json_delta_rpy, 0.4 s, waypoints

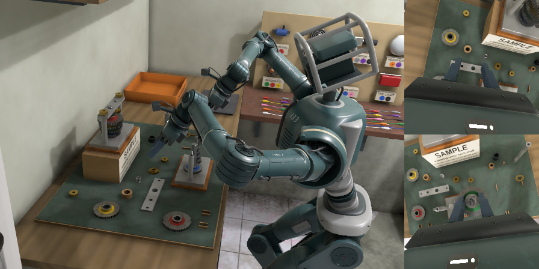R 446 -6 225, 55 6 -83, 13 -99 1, 31. L 520 239 197, 55 7 -83, 13 -99 0, 46. Base. Camera 134 1255 825, 20 -86 -46, -96 -27 8

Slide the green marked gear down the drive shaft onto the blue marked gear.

{"right": {"position": {"x": -11.4, "y": 78.7, "z": -38.4}, "rotation": {"roll": 0.3, "pitch": -0.1, "yaw": 0.1}, "grip": 0.00}, "left": {"position": {"x": 74.8, "y": 82.4, "z": -71.1}, "rotation": {"roll": 0.0, "pitch": -0.4, "yaw": 0.0}}}
